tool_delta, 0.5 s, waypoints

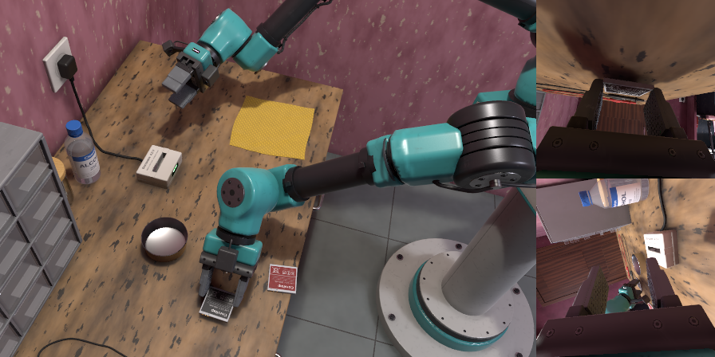R -132 725 814, -54 31 -78, 14 95 28, 50. L -7 822 405, -18 76 -62, 96 0 -28, 53. Camera 853, 7 77 63, 100 -9 0

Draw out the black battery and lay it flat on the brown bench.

R500500500 L508501508500500500490
